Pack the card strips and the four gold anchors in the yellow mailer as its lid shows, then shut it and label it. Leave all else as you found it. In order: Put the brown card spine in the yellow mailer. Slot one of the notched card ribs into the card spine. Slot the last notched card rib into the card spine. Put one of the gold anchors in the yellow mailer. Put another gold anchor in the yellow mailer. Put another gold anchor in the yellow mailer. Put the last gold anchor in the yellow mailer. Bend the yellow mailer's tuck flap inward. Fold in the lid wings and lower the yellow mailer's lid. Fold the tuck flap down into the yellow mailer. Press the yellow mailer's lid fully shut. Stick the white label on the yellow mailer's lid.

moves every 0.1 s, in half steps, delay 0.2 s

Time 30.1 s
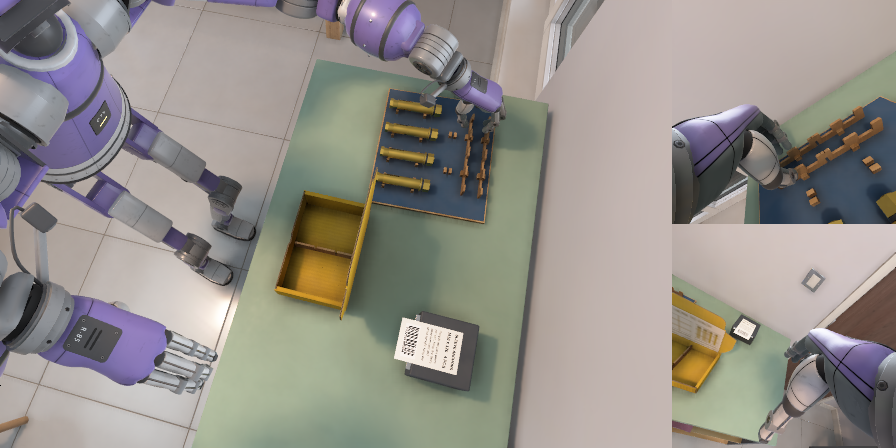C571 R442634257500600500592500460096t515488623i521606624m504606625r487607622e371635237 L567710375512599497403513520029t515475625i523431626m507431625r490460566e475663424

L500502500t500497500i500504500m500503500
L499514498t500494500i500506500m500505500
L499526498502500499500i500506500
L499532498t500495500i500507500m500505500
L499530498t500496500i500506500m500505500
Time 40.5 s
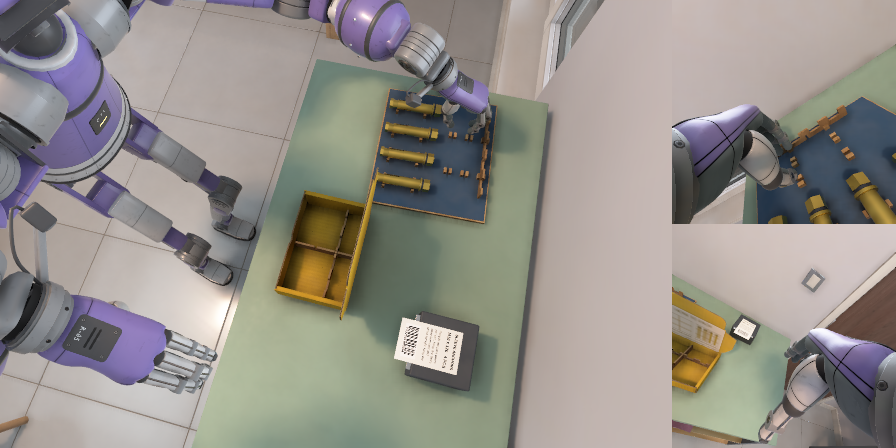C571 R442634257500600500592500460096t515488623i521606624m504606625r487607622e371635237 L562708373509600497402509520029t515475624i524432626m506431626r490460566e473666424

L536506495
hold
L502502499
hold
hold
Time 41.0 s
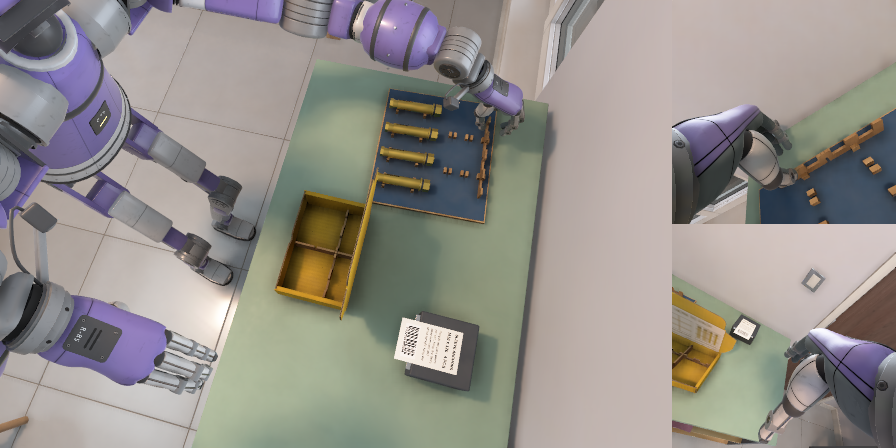C571 R442634257500600500592500460096t515488623i521606624m504606625r487607622e371635237 L576709373510600497403510520029t515475624i524432626m506431626r490460566e479660408

hold
hold
L499500498
L497500497
L499500498
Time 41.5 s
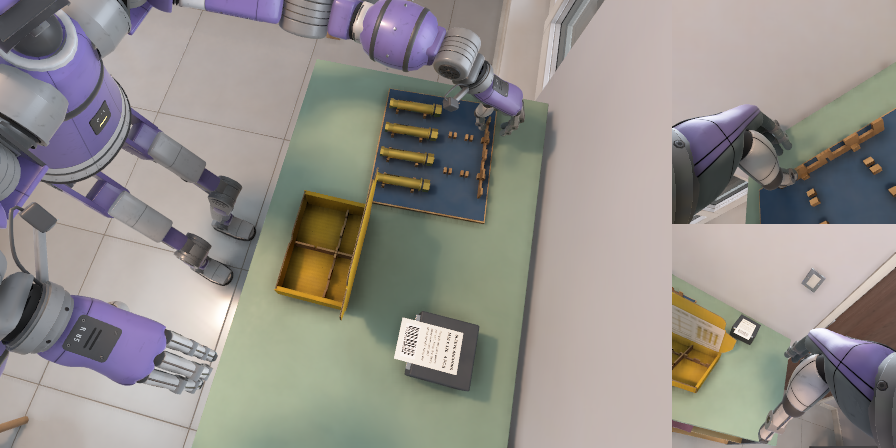C571 R442634257500600500592500460096t515488623i521606624m504606625r487607622e371635237 L576710373510599498403510520029t515475624i524432626m506431626r490460566e479660408

hold
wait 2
L500514500500502500500t500494500i500506500m500506500
L500528500
L499534498i499506500m500506500
L499530498t500495500i499506500m500506500
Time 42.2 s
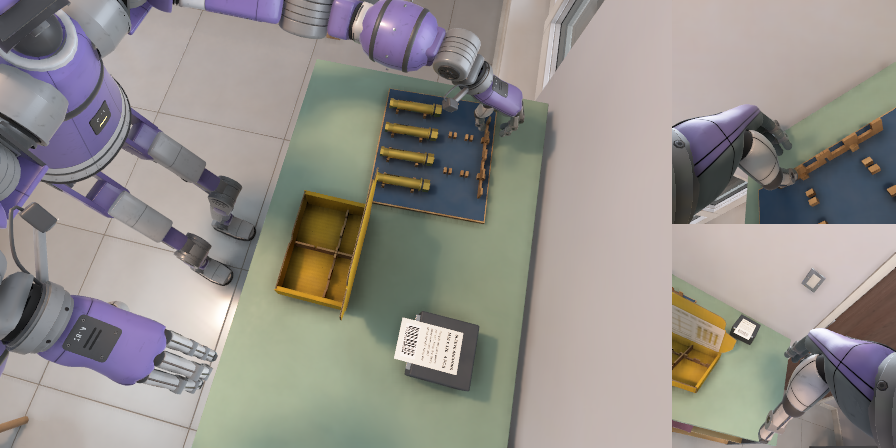C571 R442634257500600500592500460096t515488623i521606624m504606625r487607622e371635237 L576710373510599498403510520027t515474624i524433626m506432626r490460566e479660408

L498528501502500499500t500496500i500506500m500506500
L498524501t500496500i500506500m500506500
L500514500t500495500i500507499m500506499
Lt500495500i500507499m500506499
Lt500495500m500505500
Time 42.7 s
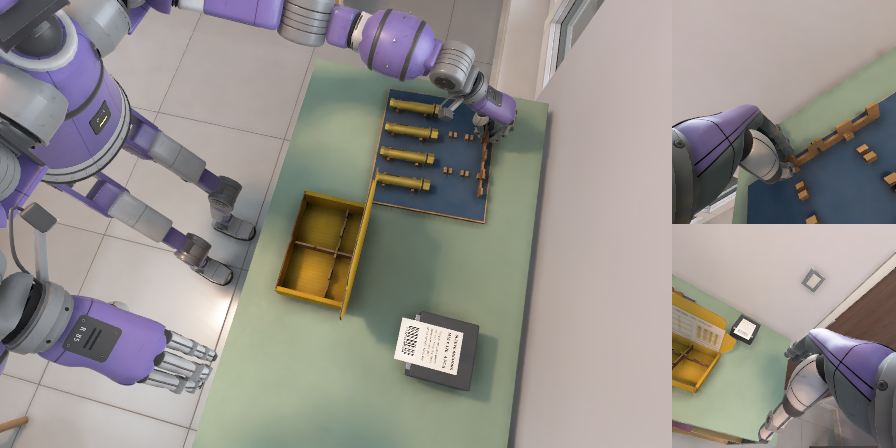C571 R442634257500600500592500460096t515488623i521606624m504606625r487607622e371635237 L576718373510599498403511521008t515466624i524443626m506443626r490460566e478662405

L500500500t500497499i500501500m500501500
Lt501491497i499503499m500503498r500500499
L500496500t501485494i498506497m499505496r500500497
L500476500t501484494i498507497m499507496
L497454500500502500500i498509496m499508496r500500497
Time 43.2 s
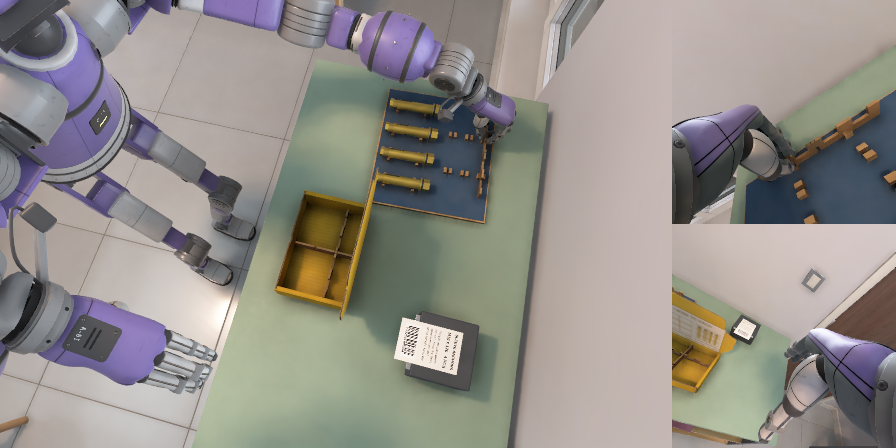C571 R442634257500600500592500460096t515488623i521606624m504606625r487607622e371635237 L576719373510599498403511521001t515463625i524447626m506447626r490460566e478662405

L483444502497512500500t502485495r500500497e499494554
L466448503497524500500
L454468505500534500500i497508497r500500497
L447484503500538500500
L447492503499538498500r500499497
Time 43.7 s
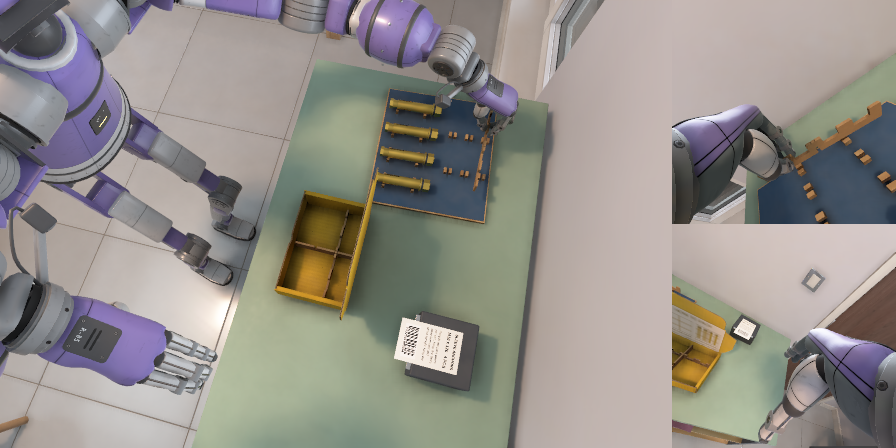C571 R442634257500600500592500460096t515488623i521606624m504606625r487607622e371635237 L573708373511599497405511529000t515462624i525448625m506447625r490460561e477662415

L446494505497540500500
L444494503497540500500
L443494502497540500500r500499499
L432494495499538498500
L416492488500538500500
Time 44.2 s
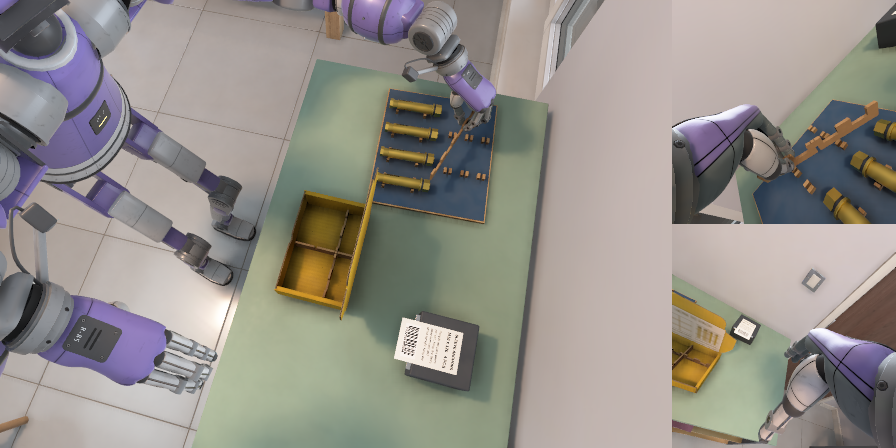C571 R442634257500600500592500460096t515488623i521606624m504606625r487607622e371635237 L559705373511599493420513559000t515462624i524447625m506447625r490459557e472664430

L404490477498532501500r500499499
L399492469498524501500e472494550
L395494461498518501500
L392494458500514503500
L396492453
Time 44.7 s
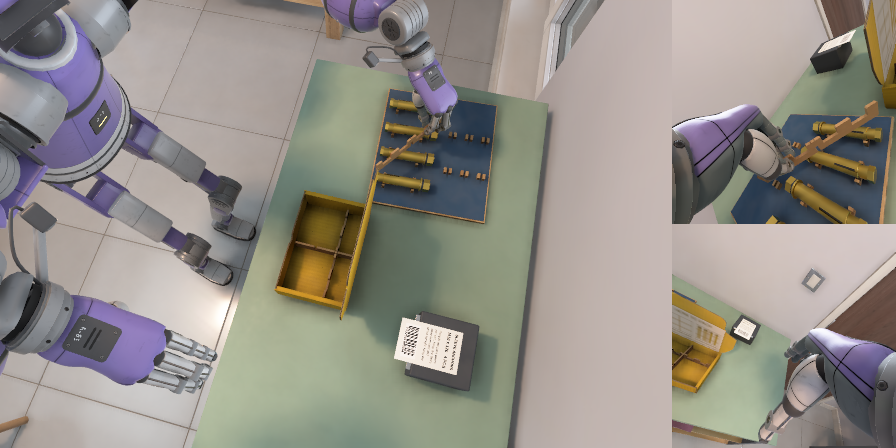C571 R442634257500600500592500460096t515488623i521606624m504606625r487607622e371635237 L538703369509599489440514579000t515462624i524447625m506447625r490458556e465665443

L400494449498498501500
L402496439498488501500
L408498437501478502500
L420500435501468502500
L429500437500464500500
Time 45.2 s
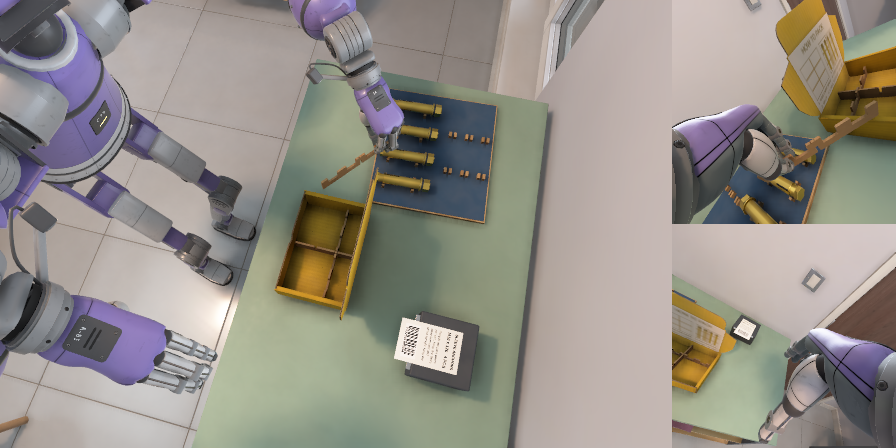C571 R442634257500600500592500460096t515488623i521606624m504606625r487607622e371635237 L511701357509599489442514580000t515462624i524447625m506447625r490457556e460666448

L437500436498462501500
L442502436500462500500
L451504434500460500500
L460508432501460502500
L468512430503462503500
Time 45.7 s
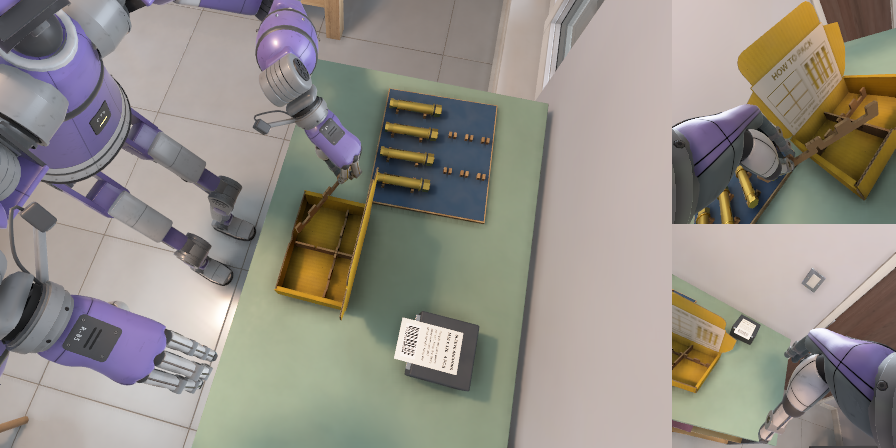C571 R442634257500600500592500460096t515488623i521606624m504606625r487607622e371635237 L493702340511599492420514559000t515462624i524447625m506447625r490457556e461680431

L472512431503464503500e495522388
L479512442503470503500
L485508455501478502500
L492506475501488502500
L498502491500496500500
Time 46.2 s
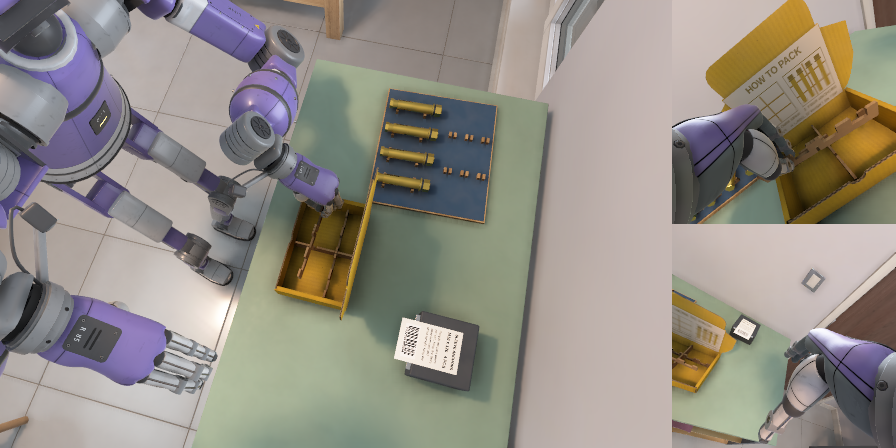C571 R442634257500600500592500460096t515488623i521606624m504606625r487607622e371635237 L484704324511599497405511530000t515462624i524447625m506447625r490457556e460689402

hold
hold
L503514503500502506500
L504528505498504510500
L504536505
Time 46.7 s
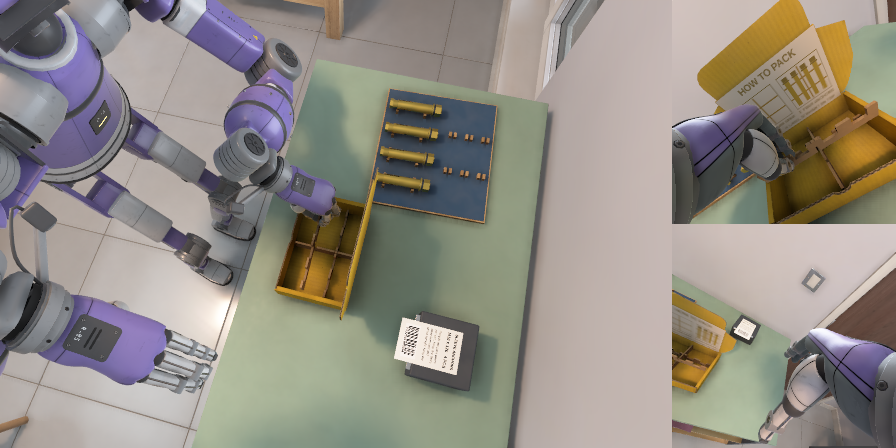C571 R442634257500600500592500460096t515488623i521606624m504606625r487607622e371635237 L483705320510599498404511524000t515462624i524447625m506447625r490457556e459690397

L501534502
L500530500
L500524500
L500520500
L500522500
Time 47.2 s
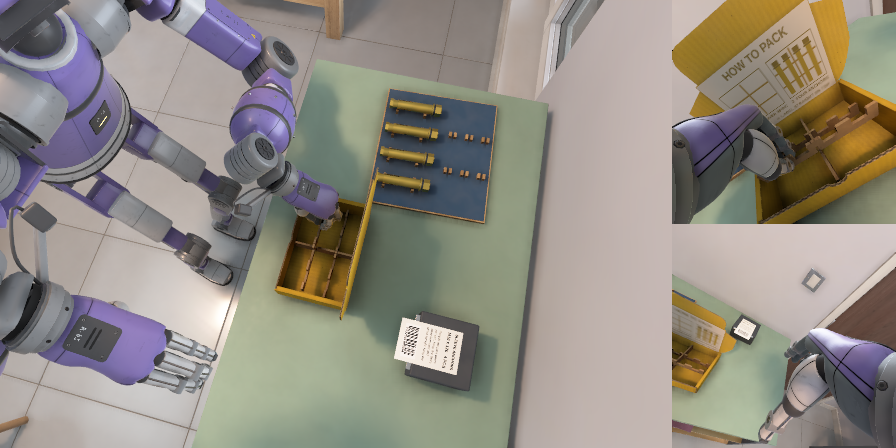C571 R442634257500600500592500460096t515488623i521606624m504606625r487607622e371635237 L483713321506600497404507526000t515462624i524447625m506447625r490457556e456692400

L500520500
L500520500
L499518498
L499516498
L500510500
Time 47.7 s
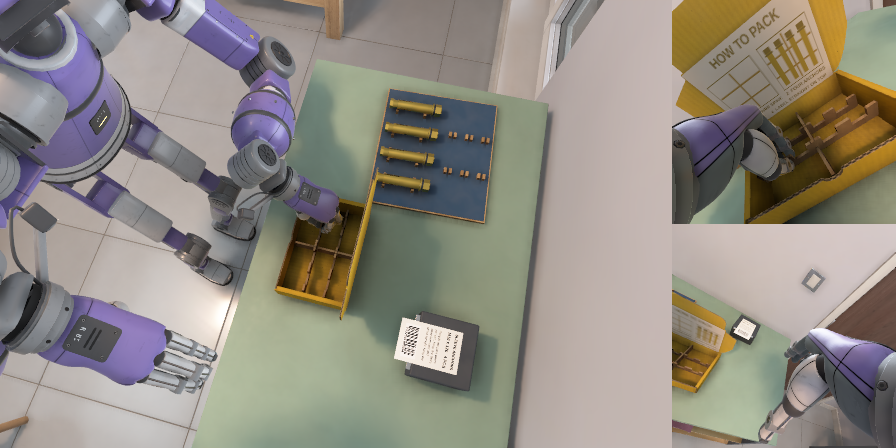C571 R442634257500600500592500460096t515488623i521606624m504606625r487607622e371635237 L483718321506600496404507526000t515462624i524447625m506447625r490457556e455693402

hold
hold
hold
Lt501485494i498509496m500507497
hold
L499500498
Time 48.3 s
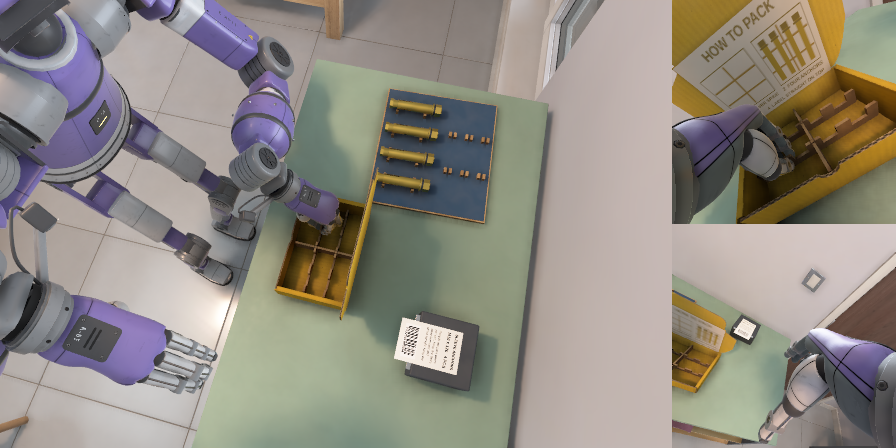C571 R442634257500600500592500460096t515488623i521606624m504606625r487607622e371635237 L483720321506600496404507526000t515462624i524447625m506447625r490457556e454694402

Le507496499
L500500497
hold
hold
hold
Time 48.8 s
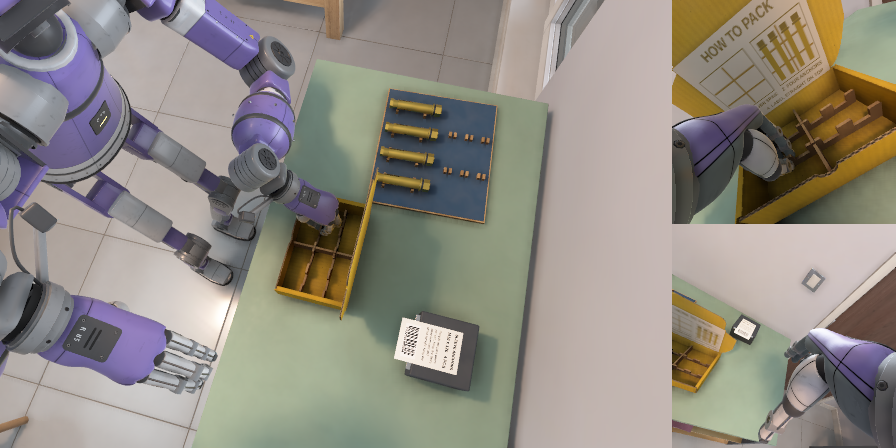C571 R442634257500600500592500460096t515488623i521606624m504606625r487607622e371635237 L483720320506600497404507526000t515462624i524448625m506447625r490457556e455694402

hold
L500500500503496500500
L500500500504492499500
hold
L500500500503498500500
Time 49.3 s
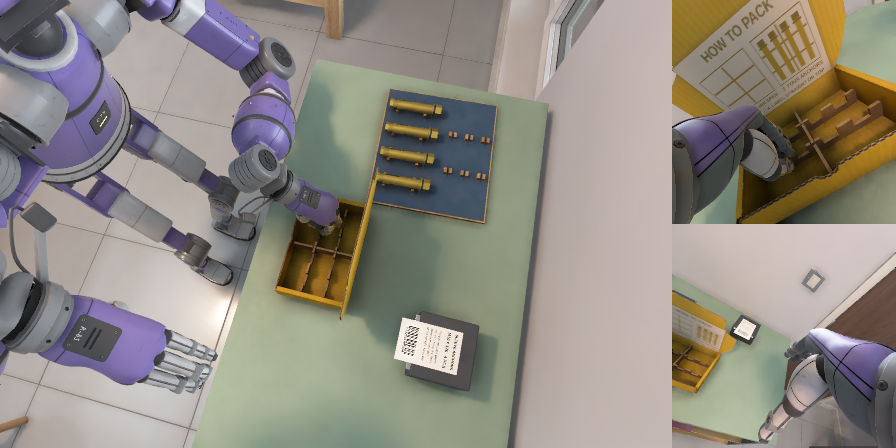C571 R442634257500600500592500460096t515488623i521606624m504606625r487607622e371635237 L483720320506600498403506524000t515462624i524448625m506447625r490457556e455694401

hold
hold
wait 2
L498502501t501492497i499504498m500504498
Lt499500500i500501500m500501500
L500502500t500501500i500499500m500499500
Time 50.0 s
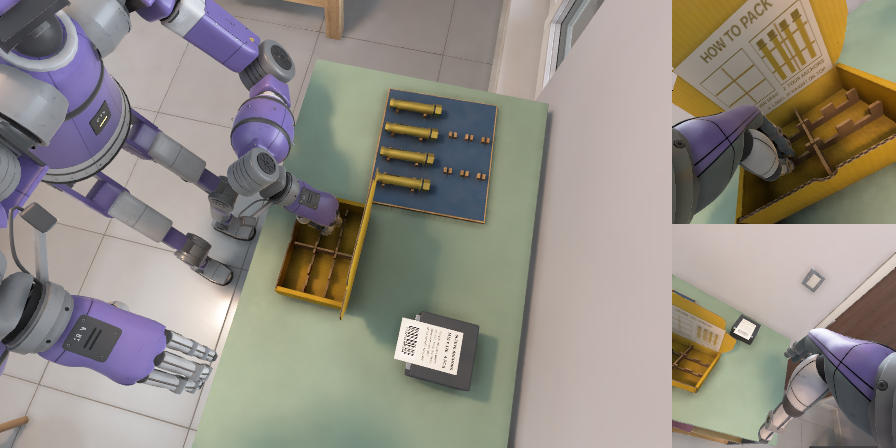C571 R442634257500600500592500460096t515488623i521606624m504606625r487607622e371635237 L483720320506600499403506523000t515462624i524448625m506447625r490457556e455693400

Lt500501500i500498500m500498500
Lt500501500i500498500m500497500
L500498500t500502500i500497500m500497500
L498480501t500508500i500491500m500490500r500501504
L497458503t500512500i500486500m500486500r500501505
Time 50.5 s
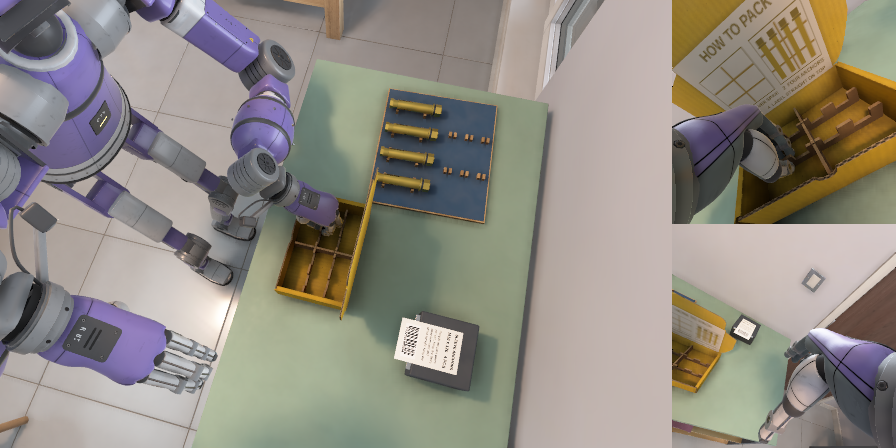C571 R442634257500600500592500460096t515488623i521606624m504606625r487607622e371635237 L483720321506600499403506523004t515464624i524446625m507445626r490457556e455694400

L497434508500504500500t500509500r500501505
L497424515500510500500i500493500r500501505
L501438531501520502500r500501505
L504466547501528502500r500501504e521478564
L506482556501534502500
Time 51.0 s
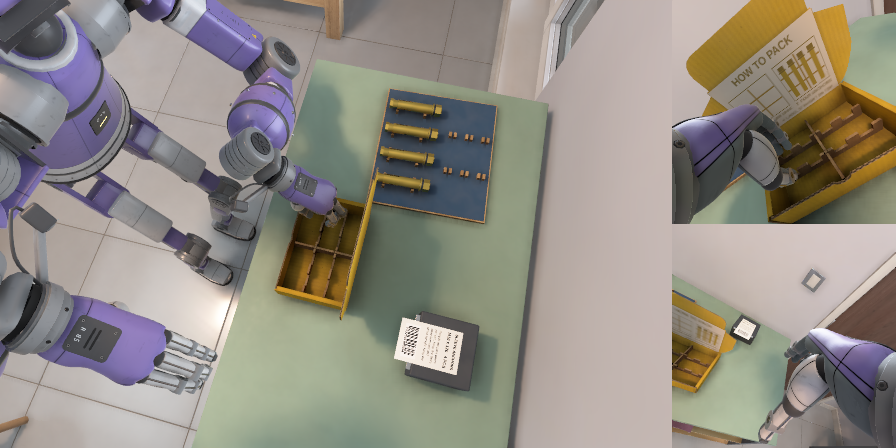C571 R442634257500600500592500460096t515488623i521606624m504606625r487607622e371635237 L483707323506600499404507527029t515475624i524432625m507431626r490459563e458691399

L506488553501534502500
L504492544501528502500
L503492534501522502500
L501496520500512500500
hold
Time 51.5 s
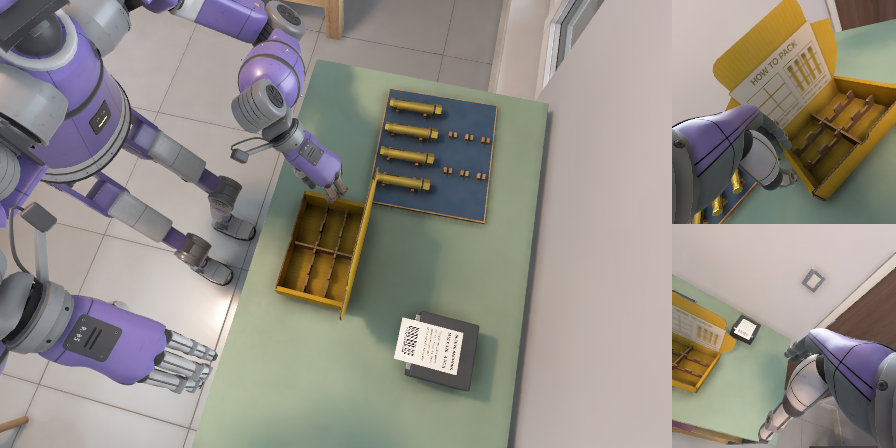C571 R442634257500600500592500460096t515488623i521606624m504606625r487607622e371635237 L484703335505600499415505552030t515476624i524431625m507430626r490460566e461686417

hold
hold
Lt500501500i499498501m500501499
Lt500509501i498489502m499509494
Lt500522502i497478502m498522478
Lt500529500i494470499m499522463
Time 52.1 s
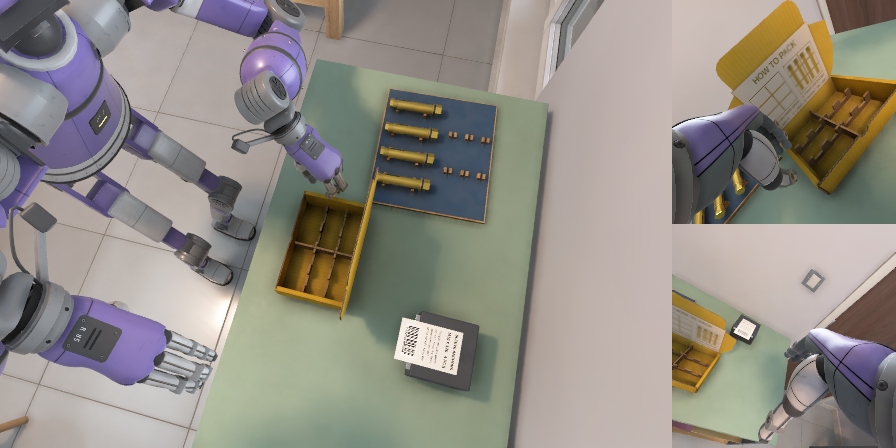C571 R442634257500600500592500460096t515488623i521606624m504606625r487607622e371635237 L484702337505600498417505555031t515476624i523430626m507431625r490460566e461685421

Lt501527497i495477497m502516459
Li495486496m502504473
Lm500501488
Lt500503499m500500495
hold
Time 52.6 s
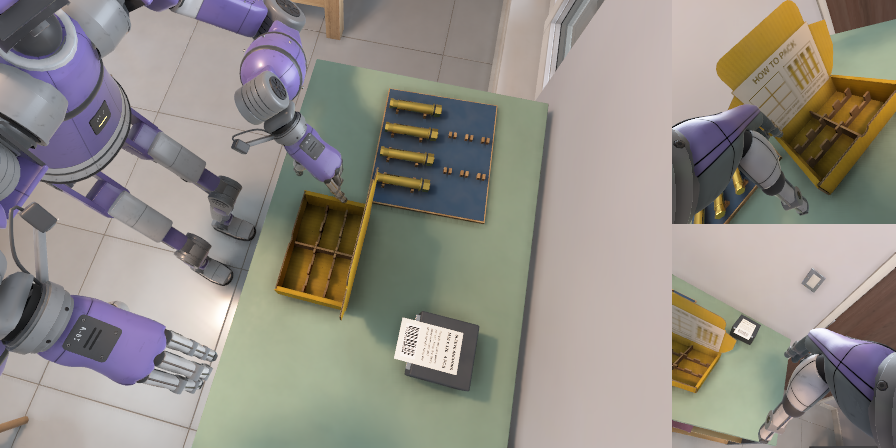C571 R442634257500600500592500460096t515488623i521606624m504606625r487607622e371635237 L484702337505600498417505555067t515510623i516400626m506456577r490460566e461685421

Lt500501500
hold
L500500503500502500500t500494501i499500500
L511502525501510502500t500487501i499506500
L526504554501522502500t500484501i500510500
L540504574501530502500t500487500i500510499
L550504579501536502500t500487500i500510499
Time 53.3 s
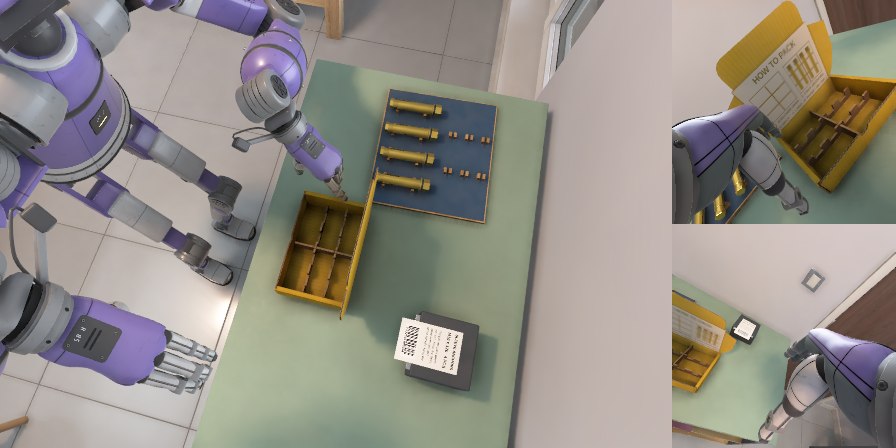C571 R442634257500600500592500460096t515488623i521606624m504606625r487607622e371635237 L485702339505600499418505557062t515506624i515401626m506456574r490460566e461684424

L562504568501540502500t500487500i500512500
L574504555501540502500t500487500i500514500
L583502534501538502500t500489500i500513500
L594500520500540500500t500491500i500512500
L597502506500542500500t500493500i500504500
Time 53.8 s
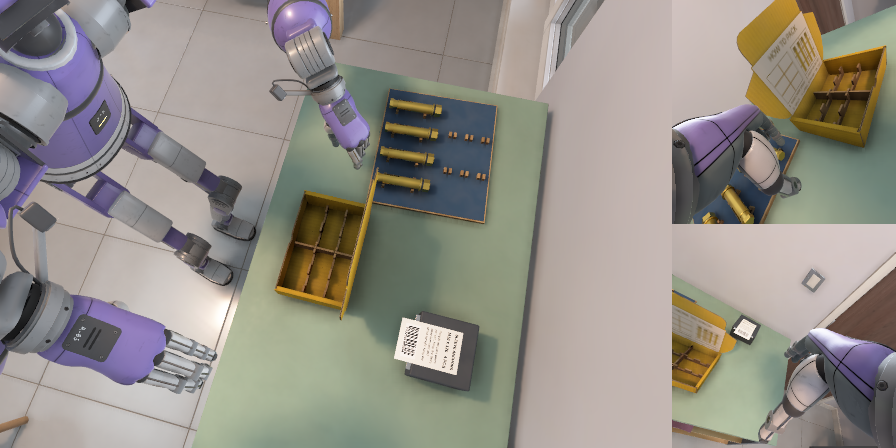C571 R442634257500600500592500460096t515488623i521606624m504606625r487607622e371635237 L498704356503600499440503580032t515485624i515420625m506456574r490460566e459671446

L597504498501540502500t500499500i500504500
L584506493501540502500t500498500
L568510486503540500500i500504499
L547514478502542499500t499500500i500501500
L529516472502542499500t500498500i500502500
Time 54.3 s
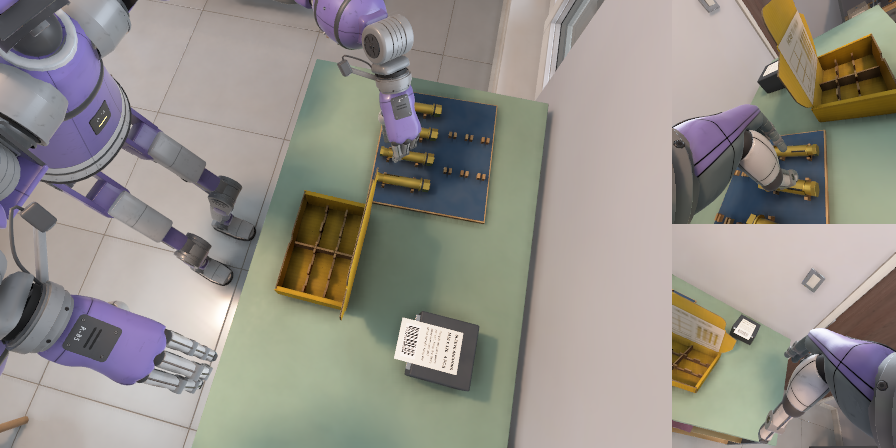C571 R442634257500600500592500460096t515488623i521606624m504606625r487607622e371635237 L522704358501600499472502596018t515477624i515431625m506457574r490460566e468667436

L511520467503540500500t501492498i501507499m500500498r500500499
L497520463503538500500t500499500i500499500m500500501r500500501
L491518465502532499500i500498500m500500501
L492516472500526500500i499496501r500500501
L497508484500516500500
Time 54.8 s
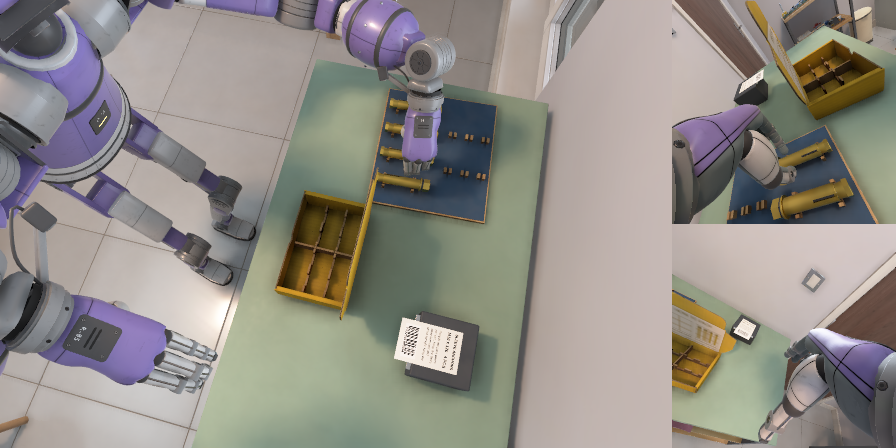C571 R442634257500600500592500460096t515488623i521606624m504606625r487607622e371635237 L528708350500600500508500600010t516471623i516436625m506457573r490460565e475666417

L499504493
L500500500
hold
hold
L500510500
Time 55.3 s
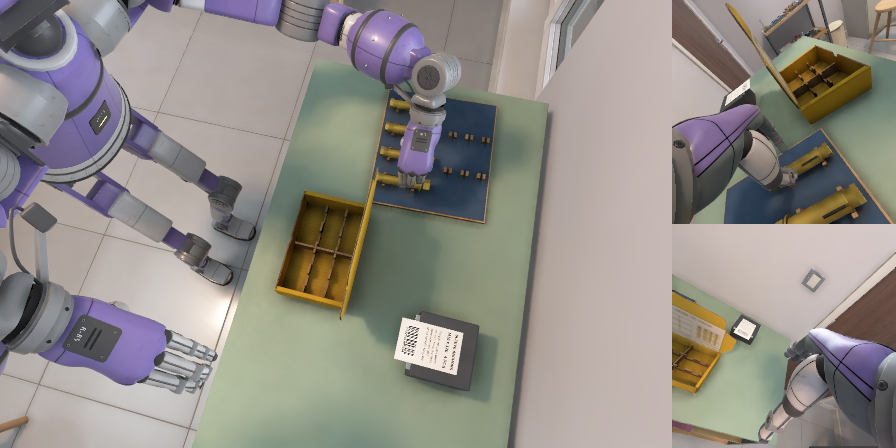C571 R442634257500600500592500460096t515488623i521606624m504606625r487607622e371635237 L527711346500600500521500598015t515475624i515432626m506457574r490460566e476665411

L500524500501500502500
L498532501
L498532501
L498528501
L500526500
